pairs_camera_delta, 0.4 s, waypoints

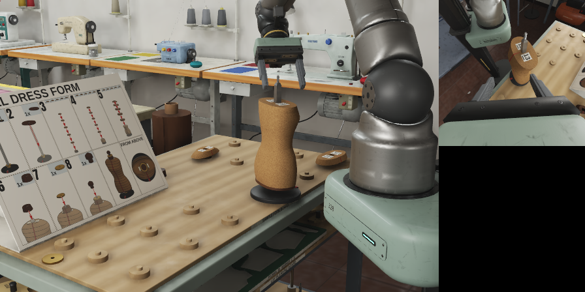R 151 -148 1384, 10 87 -48, -99 4 -13, 78. Base. Camera 492, -1 -96 -27

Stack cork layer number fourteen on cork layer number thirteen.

position x=+92 y=+55 z=+112 rotation rx=+0.0 ry=+27.8 rz=+7.7 grip=-7 | base forward=+0 left=+0 turn_left=+0.0
